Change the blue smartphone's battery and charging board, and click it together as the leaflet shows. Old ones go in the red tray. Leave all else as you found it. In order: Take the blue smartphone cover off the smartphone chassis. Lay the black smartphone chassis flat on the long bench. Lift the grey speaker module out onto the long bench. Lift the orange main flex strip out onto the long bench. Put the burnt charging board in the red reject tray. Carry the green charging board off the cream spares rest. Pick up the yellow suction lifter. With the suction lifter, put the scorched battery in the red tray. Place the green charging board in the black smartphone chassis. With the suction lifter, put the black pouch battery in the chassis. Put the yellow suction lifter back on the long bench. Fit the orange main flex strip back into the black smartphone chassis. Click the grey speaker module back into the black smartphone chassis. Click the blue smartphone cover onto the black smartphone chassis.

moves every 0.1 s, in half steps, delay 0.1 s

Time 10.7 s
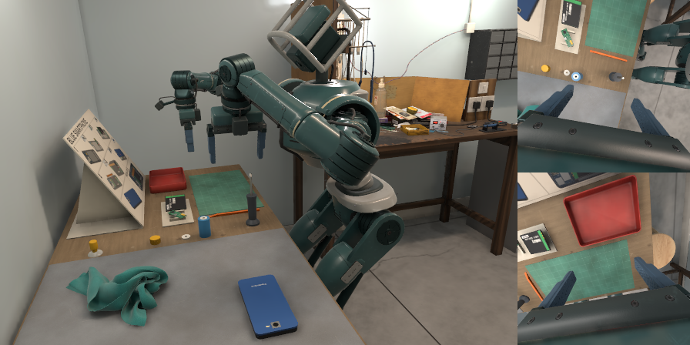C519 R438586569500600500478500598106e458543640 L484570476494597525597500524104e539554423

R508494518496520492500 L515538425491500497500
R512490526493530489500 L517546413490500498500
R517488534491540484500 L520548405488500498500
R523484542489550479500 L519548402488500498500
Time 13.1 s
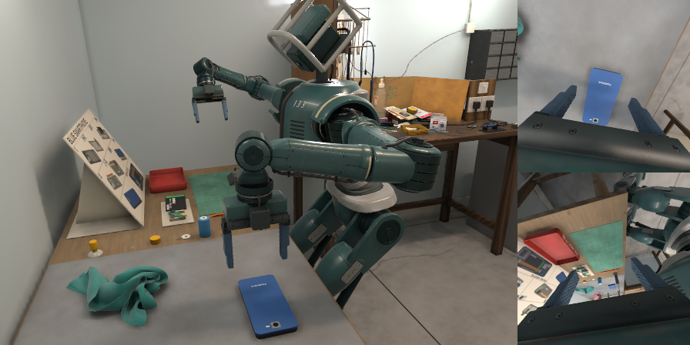C519 R454572605515582444597500525094e498555681 L495601413500600500597500525094e569559422

L501538496
R500500500 L503546497
L503546497502500501500
L501540496
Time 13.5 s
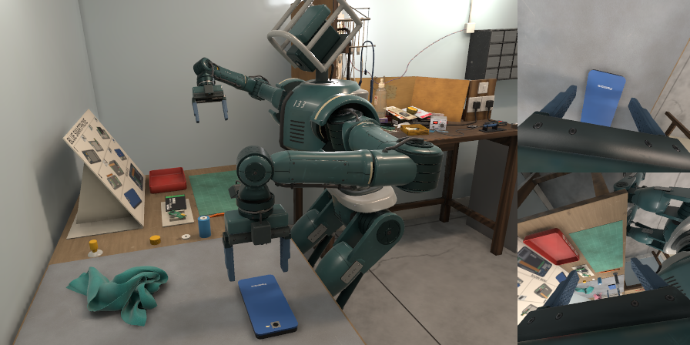C519 R454572605515582444597500525094e498555681 L495609413500600501597500525094e570559422

L501528498
L500522500
L500518500
hold
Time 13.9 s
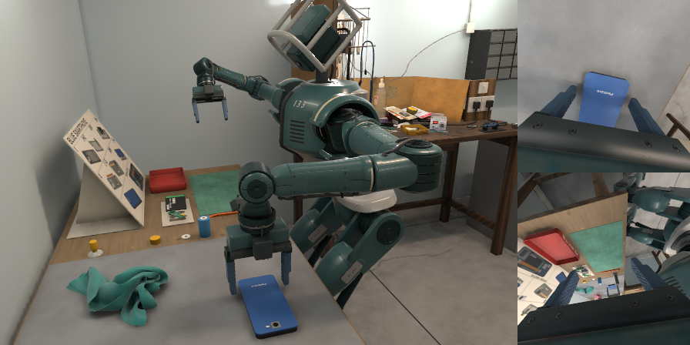C519 R454572605515582444597500525094e498555681 L496616412500600502597500525094e570559422

L500502500
L500500500500500500460
L500500500501500498460
L500500500501500498460
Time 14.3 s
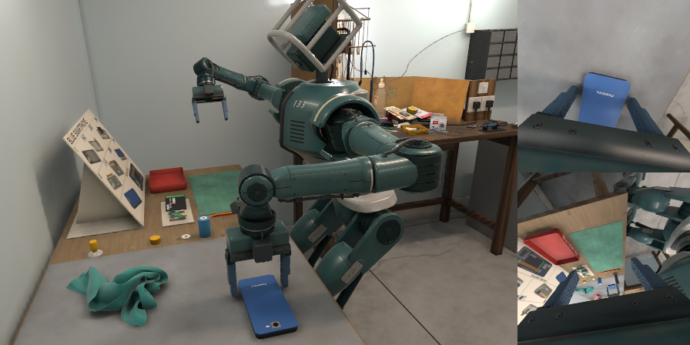C519 R454572605515582444597500525094e498555681 L496617412500600502597499525086e570559422

L500500500500500500460
L500500500499500502490
L500500500500500500490
L500500500500500500490
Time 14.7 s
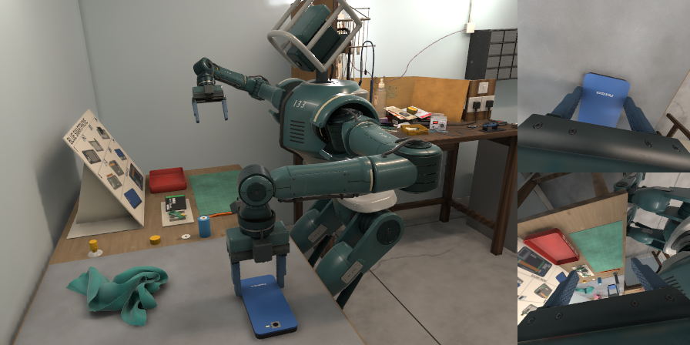C519 R454572605515582444597500525094e498555681 L495617412500600502597499525075e570559422

hold
hold
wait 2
L500472500
L500440500
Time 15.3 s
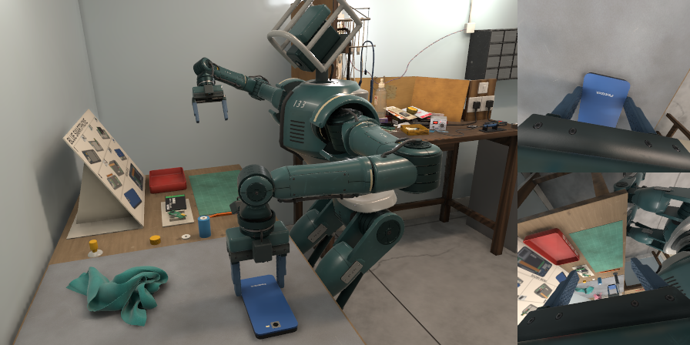C519 R454572605515582444597500525094e498555681 L496616413501600502597499525075e570559422

L500416500
L500406500
L499402504
L496404511
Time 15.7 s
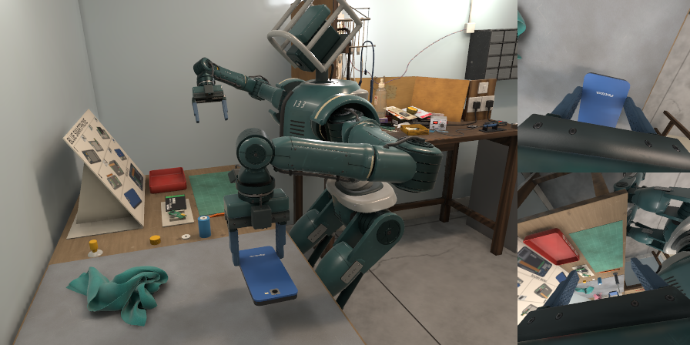C519 R454572605515582444597500525094e498555681 L496597412500600502597500525075e569559422

L488418538
L478438571
Re501500498 L469464597e457492495
L463488612e453488500
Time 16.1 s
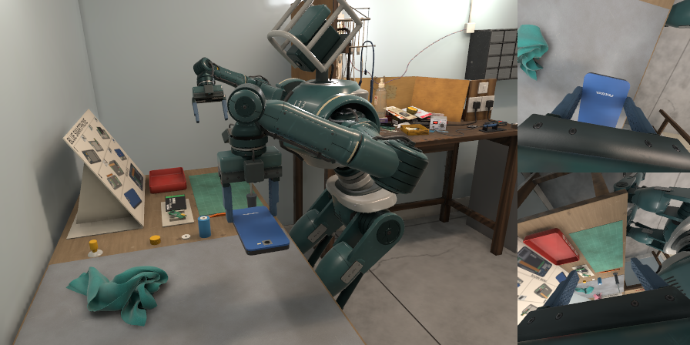C519 R454572605515582444597500525094e498555681 L492581424500600501597500525075e561559421

L462498620
L461500622
L461500622502500501500
L461502622e417486512
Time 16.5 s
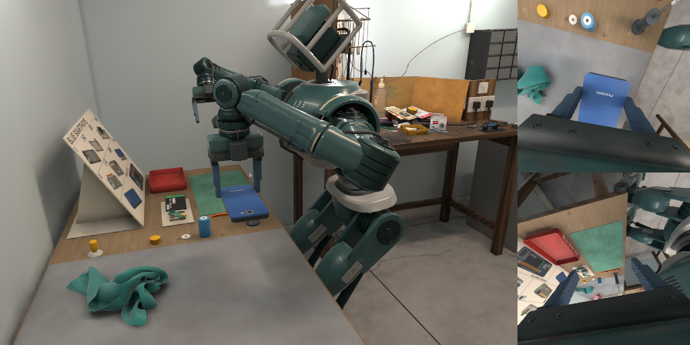C519 R454572605515582444597500525094e498556681 L484580450500600501597499524075e549557421

L462502620e418464519
L461500622e411462527
L461500622e408460536
L461502622e406458546
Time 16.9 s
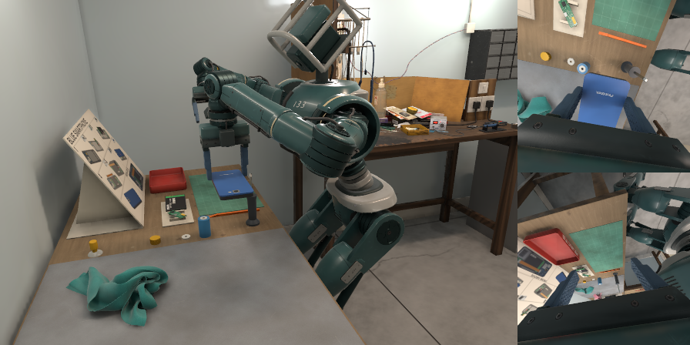C519 R454572605515582444597500525094e498556681 L478580474500600501597500525075e529551425

L460500620e405466557
L460500620e405474567
L461504622
R499502497 L461508622504500501500
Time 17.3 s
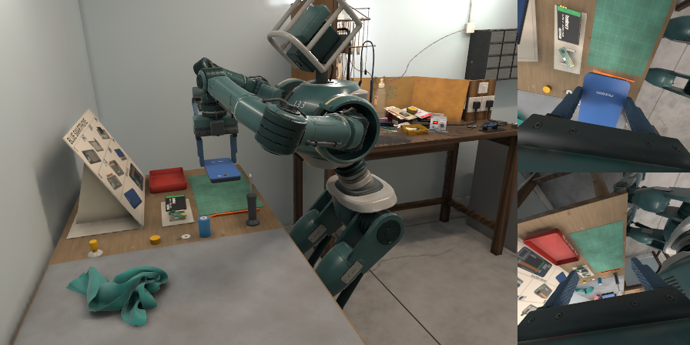C519 R454572605515582444597500525094e498556681 L469580504501600500597499525075e509543438

R497512486492502499500 L463518618509500503500
R494528470484502496500 L465530613517500506500
R490544452475500493500 L465542607523500506500
R485554437467500492500 L467550601527500508500
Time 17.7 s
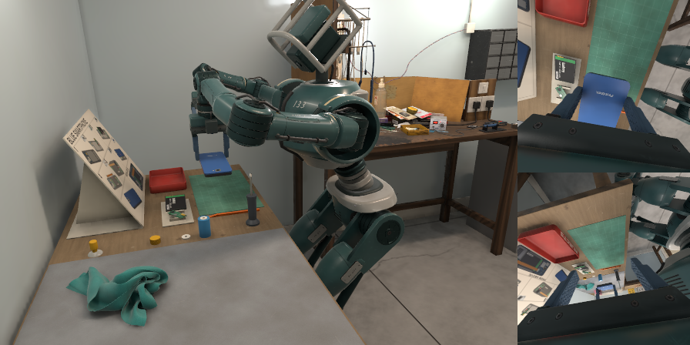C519 R453576600516577438597500524094e498557681 L461585529498600509597500525075e493543455

R482560432463500491500e486508493 L467554595531500509500
R484562432463500491500e477508487 L469554589533500510500
R487558436467502492500e471510485 L476550572527500508500
R493550438475502493500e468512484 L483540551519500505500
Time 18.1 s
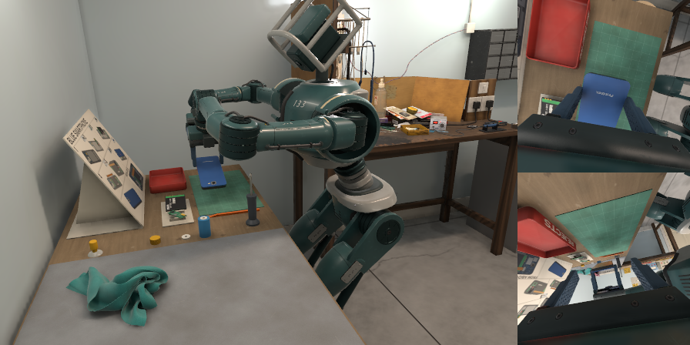C519 R449589585521556420597500525094e494559680 L455597550492595530597500524075e486553462

R499540444484502496500e468510482 L490530528511500504500
R505532451492500499500 L496526511
R510524457 L499522504502500501500
R510520461 L500520500
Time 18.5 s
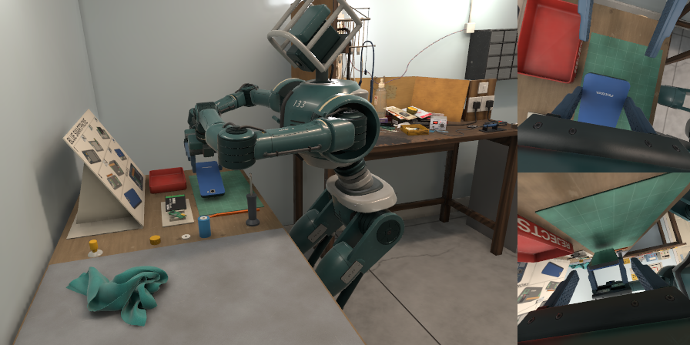C519 R449598573522547414597500525094e487561676 L454603555490593537597500524075e485559465

R506512477 L499512497
hold
hold
hold
hold
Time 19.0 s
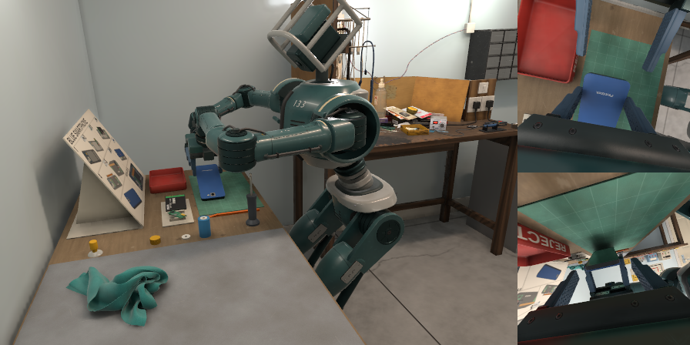C519 R450600569522547414597500525094e484562674 L454605555491593537597500525075e485561464

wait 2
R502514484498500499494
R502526467496500500500
R506528462
R507524464
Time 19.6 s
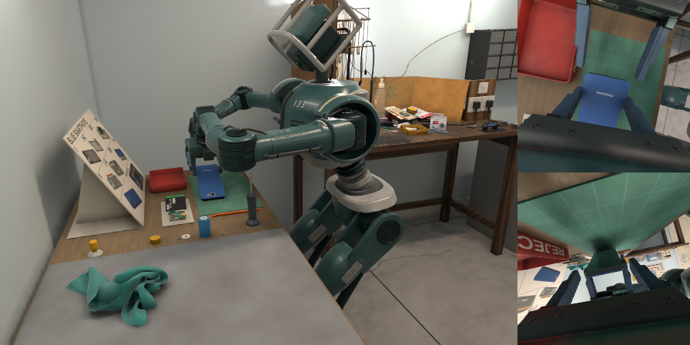C519 R450603564522545413597501525088e482563672 L454605555491593537597500525075e485561464

R509520463
R509520463
R511518466e479502482
R508514471e481500482
